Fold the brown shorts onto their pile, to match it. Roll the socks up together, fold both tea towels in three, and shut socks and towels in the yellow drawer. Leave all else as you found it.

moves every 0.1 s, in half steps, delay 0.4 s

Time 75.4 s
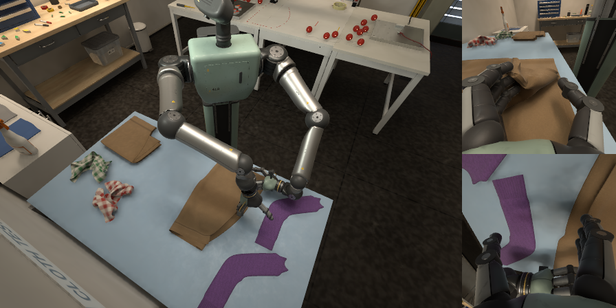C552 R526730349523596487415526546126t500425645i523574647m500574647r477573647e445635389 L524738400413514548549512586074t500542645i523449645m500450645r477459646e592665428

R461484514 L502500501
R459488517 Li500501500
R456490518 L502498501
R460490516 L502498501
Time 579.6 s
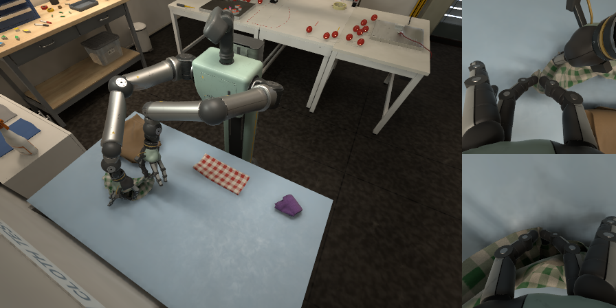C552 R376749372508598480403504476001t500490646i523600632m500509648r477601630e378646456 L403717385478585452409500542000t500509646i523410639m500492648r477420644e484630400

R501502503i500494505r500492506
Ri500496503r500494505
Ri500497502r500493504
Ri500497502r500493504
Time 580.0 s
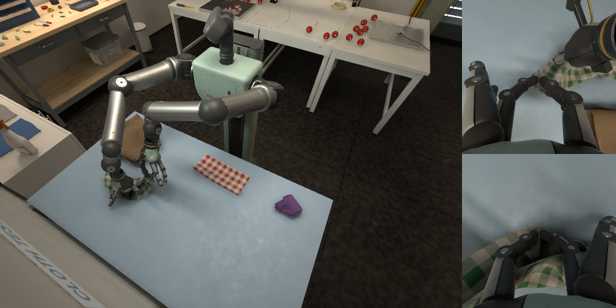C552 R376749372508598480403504476000t500490646i523594637m500508647r477596635e378646456 L403717385478585452409500542000t500509646i523410639m500492648r477420644e484630400

Rr500494504
Ri500498501r500493504
Ri500497501r500493504
Ri500497502r500496502
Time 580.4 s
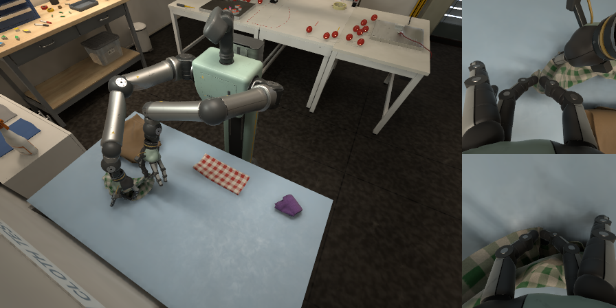C552 R376749372508598480403504476000t500490646i523590639m500508647r477588640e378646456 L403717385478585452409500542000t500509646i523410639m500492648r477420644e484630400

Ri500496502r500497501
Ri500495503r500497501
Ri500497501
Ri500497501r500496502
hold
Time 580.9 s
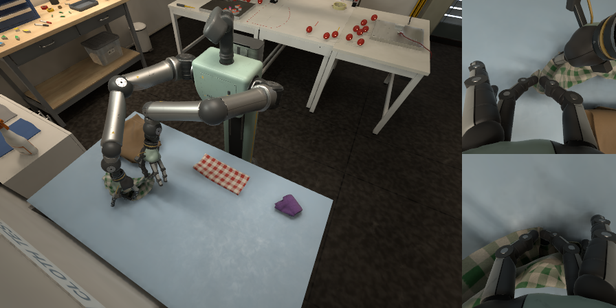C552 R376749372508598480403503476000t500490646i523584643m500508647r477581644e378646456 L403717385478585452409500542000t500509646i523410639m500492648r477420644e484630400

Ri500496502
Ri500496502
hold
R502496501 L504496498
R502482501 L507494497
R503464499 L510488492
R503448499498502499500t500515493m500480490 L512482488
R501446498496506500500t500511495i500499500m500485494 L516480484497500501500
R501450498492510502500t500510496i500500499m500487495 L518482483495500501500e516486493
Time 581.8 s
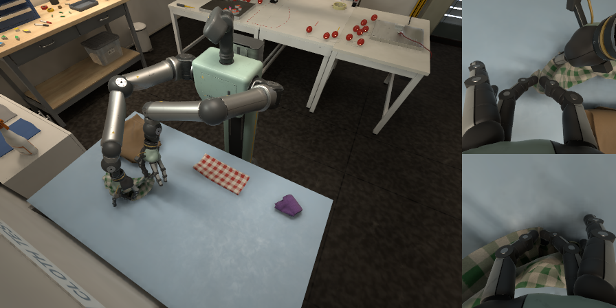C552 R376749372508598481403503476000t500490646i523578645m500508647r477579645e378645456 L403717384478585452409500542000t500509646i523410639m500492648r477420644e484630400

R501454498487514502500i500501499r500501499 L518482478495500501500e517474499
R501456498486516501500i500503499r500502499 L519480476496500502500e517472499
R500460500486516501500 L522480476496500502500
R502460497486514501500 L524482475495500501500
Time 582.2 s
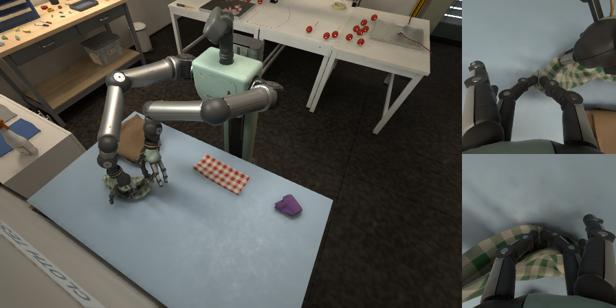C552 R376738371508597478402503479000t500490646i523577645m500509648r477578645e376639460 L406714381477584451409500542000t500509646i523410639m500492648r477420644e487627398

R503462495487514502500 L526482472495500501500
R501462494487514502500 L525480471496500502500
R500464496486514501500 L525478471495500504500
R502462497486514501500 L525478471493500503500
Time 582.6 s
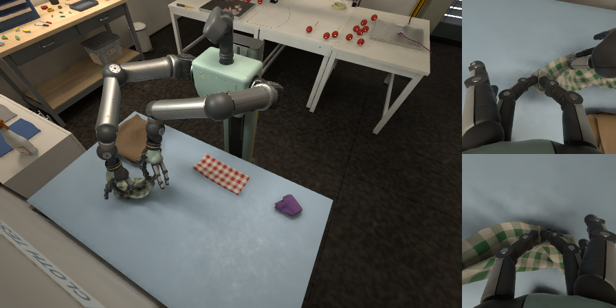C552 R375729371504594467400500491001t500490646i523580644m500509648r477579644e371636467 L409710376476582448409500542000t500509646i523410639m500492648r477420644e492622397

R502460497486516501500 L525476471495500501500
R502460497486516501500 L524474468495500501500
R503460495487514502500 L524474468495500501500
R502458492487514502500 L524474468496500502500
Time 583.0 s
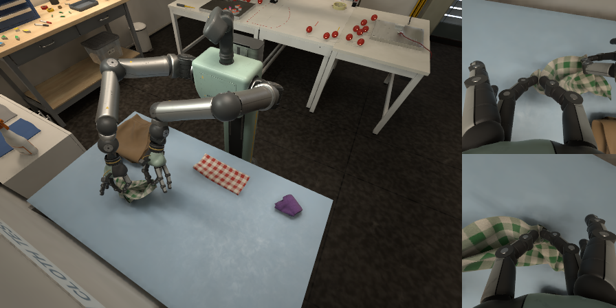C552 R375721369498590456400499503001t500491646i523580644m500509648r477580644e369634473 L415705369474579444409500542000t500509646i523410639m500492648r477420644e498619394

R504454493487512502500 L524472468495502504500
R507452492489510503500 L524470468493502503500
R511452490491510504500 L524466468493502503500
R514450485491510504500 L523464465493502503500
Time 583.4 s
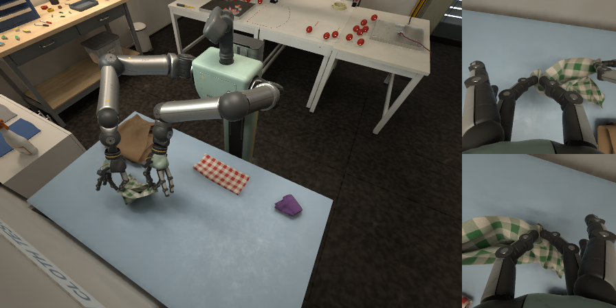C552 R375713368493586449401500513001t500491646i523580644m500509648r477580644e367631477 L419700362474577442409501542000t500509646i523410639m500492648r477420644e505617391

R518448483491510504500 L523462462493502503500
R519448484492510502500 L522460464495502504500
R522446483489510503500 L522458464495502504500
R523446481489510503500 L523454462493502503500
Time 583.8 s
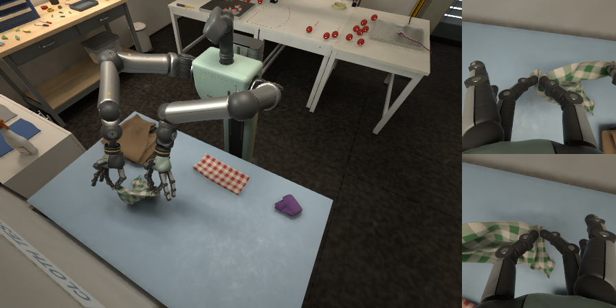C552 R375703365487581443402499521001t500491646i523580644m500509648r477580644e368628478 L423694355471574439410500543000t500509646i523410639m500492648r477420644e512614389

R523446481491508504500 L522454464493502503500
R524446479491508504500 L522454464493500503500
R526448480491510504500 L523456465493500503500
R526446480489510503500 L523456465493502503500
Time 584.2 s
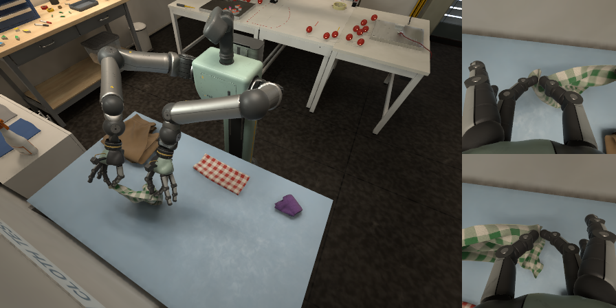C552 R379692361481576438404499528001t500491646i523580644m500509648r477580644e371624476 L428685347468570437411500545000t500509646i523410639m500492648r477420644e521611388

R526446480489510503500e530474481 L522454467493502503500
R525448482491510504500 L521454468495502504500
R523448486491508504500 L522456471495502504500
R523448486490506505500 L522454471493502503500
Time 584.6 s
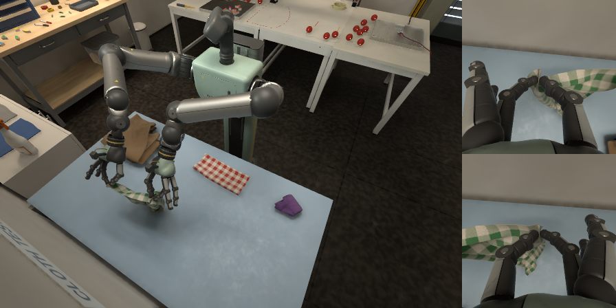C552 R385679356474571434407500536001t500491646i523580644m500509648r477580644e376619472 L433675337466566433411500546000t500509646i523410639m500492648r477420644e528609387

R521448485490506505500 L521454473491502504500
R521448485491506504500 L521454473492500505500
R524450484491504504500 L520456475493500503500
R525450485491504507500 L522454476492502505500
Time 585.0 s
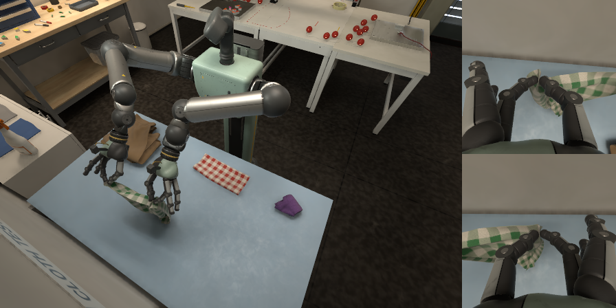C552 R389668352468565431409500541001t500491646i523580644m500509648r477580644e382613469 L437665330463563431412500547000t500509646i523410639m500492648r477420644e535607388

R525448485490506505500 L522454476492502505500
R525448485490506505500 L522452476492500505500
R522456487492504505500 L519456481493500503500
R515466490493502503500 L513466487495500501500
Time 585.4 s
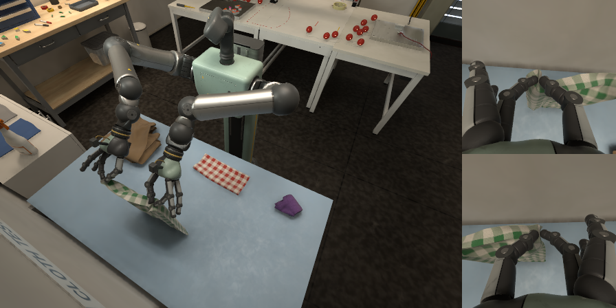C552 R394657348464559428411500545001t500491646i523580644m500509648r477580644e388609466 L441655324461558428412500548000t500509646i523410639m500492648r477420644e542606388

R509480496 L507482492
R502490501497502501500 L501492498499500502500
hold
R501498503500500500500
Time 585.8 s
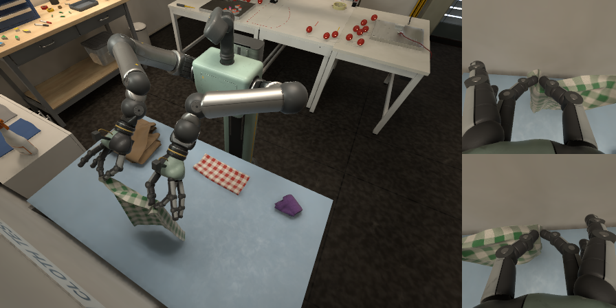C552 R399648344460554426412500548001t500491646i523580644m500509648r477580644e394606464 L445647319460553426412500548000t500509646i523410639m500492648r477420644e546605389

hold
hold
hold
hold
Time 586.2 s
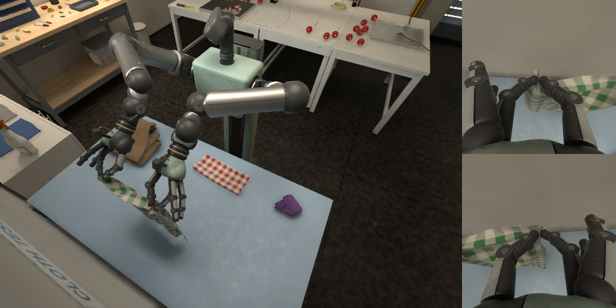C552 R399647344459553426412500548001t500491646i523580644m500509648r477580644e395605463 L445646319459553426412500548000t500509646i523410639m500492648r477420644e547605389

R497500505 L499498506
hold
hold
hold
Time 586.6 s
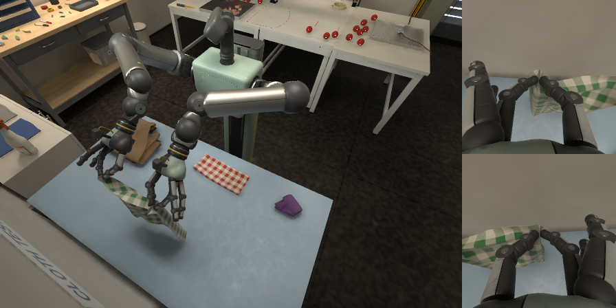C552 R399647344459553426412500548001t500491646i523580644m500509648r477580644e395605463 L445646319459553426412500548000t500509646i523410639m500492648r477420644e547605389

hold
hold
hold
hold
